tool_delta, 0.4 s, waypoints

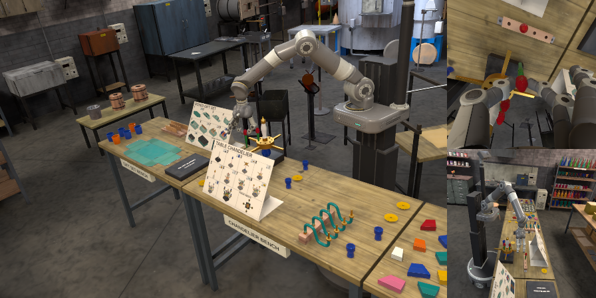R 5 853 1849, -1 100 8, -85 -5 52, 16, tips 0 -21 175, 30 95 176, 0 19 177, -30 95 176. Base. Camera 1958, -6 46 89, 99 14 0

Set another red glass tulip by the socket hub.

R451433472497500457485t500523490i500500500m500465482r500500500 B500500500
